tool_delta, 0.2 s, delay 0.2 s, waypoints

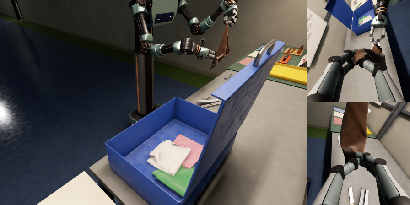R 384 372 1127, 84 41 36, 51 -37 -78, 0, tips 0 1 144, 12 0 146, -12 8 147. L 485 189 1237, -20 56 -81, -60 58 55, 0, tips 0 -2 143, 12 -7 148, -12 -1 145. Base. Camera 1458, 0 54 84, 100 0 0

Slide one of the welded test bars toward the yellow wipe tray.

R499483532498505510501t500522484i500482489m500481489 L512497502t500475482i500527484m500521487 B501500500
